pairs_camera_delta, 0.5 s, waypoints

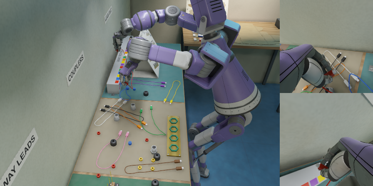R -150 -304 1646, 0 80 60, -57 -50 66, 8, tips 15 34 124, 24 56 125, 6 58 125, -10 43 55. L -82 -63 1418, 0 80 60, 72 -42 55, 8, tips 16 -35 124, 24 -58 125, 7 -58 125, -11 -43 56. Base. Camera 966, -1 -80 -60

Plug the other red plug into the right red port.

R: position x=+59 y=+85 z=+39 rotation rx=+0.5 ry=+28.5 rz=+21.6 grip=-8 thumb thumb_x=+2 thumb_y=+19 thumb_z=-7 index index_x=-3 index_y=-11 index_z=-4 middle middle_x=-1 middle_y=-9 middle_z=-4 ring ring_x=+0 ring_y=-1 ring_z=+0 | L: position x=+0 y=+1 z=+1 rotation rx=+0.0 ry=+0.0 rz=+0.0 grip=-8 thumb thumb_x=+2 thumb_y=-19 thumb_z=-7 index index_x=-2 index_y=+11 index_z=-4 middle middle_x=-1 middle_y=+9 middle_z=-4 ring ring_x=+0 ring_y=+0 ring_z=+0 | base forward=+0 left=+0 turn_left=+0.0
